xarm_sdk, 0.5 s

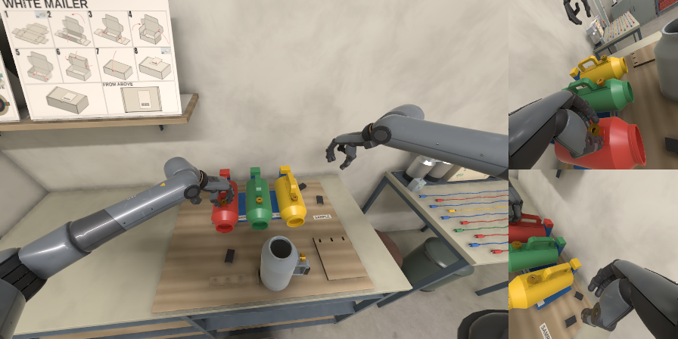R 590 -345 335, 0 1 -100, 91 42 0, 32, tips 17 23 124, 26 71 124, 6 71 125, -13 40 67. L 555 75 197, -1 0 -100, -51 86 0, 21, tips 16 -28 124, 25 -67 125, 6 -65 125, -13 -40 67. Base. Head -5 41. Camera 133 -7 723, 75 -6 -66, -9 -100 0
right.set_servo_cartesian([589.8, -344.8, 335.3, 180.0, -0.4, 114.9])
right.set_gripper_position(281)
right.move_thumb(17.3, 22.6, 123.6)
right.move_index(25.7, 70.9, 124.3)
right.move_middle(5.6, 70.8, 124.6)
right.move_ring(-13.1, 40.3, 66.5)
left.set_servo_cartesian([554.9, 75.2, 197.1, 179.8, -0.4, -149.0])
left.set_gripper_position(185)
left.move_thumb(16.2, -28.4, 123.5)
left.move_index(25.3, -67.0, 124.8)
left.move_middle(5.6, -64.6, 125.3)
left.move_ring(-13.1, -39.9, 66.6)
base.move(0.0, 0.0, 0.0)
head.move(-4.9, 41.3)

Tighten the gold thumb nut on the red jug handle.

right.set_servo_cartesian([590.5, -344.9, 335.0, 180.0, -0.3, 114.9])
right.set_gripper_position(280)
right.move_thumb(17.9, 22.3, 123.1)
right.move_index(25.5, 70.7, 124.3)
right.move_middle(5.6, 70.7, 124.5)
right.move_ring(-13.2, 40.3, 66.6)
left.set_servo_cartesian([556.8, 76.6, 196.5, 179.5, -0.1, -198.9])
left.set_gripper_position(4)
left.move_thumb(22.2, -68.7, 103.4)
left.move_index(23.1, -44.2, 116.1)
left.move_middle(5.6, -42.0, 113.7)
left.move_ring(-13.2, -40.5, 61.7)
base.move(-0.1, 0.0, 0.0)
head.move(-4.8, 41.3)
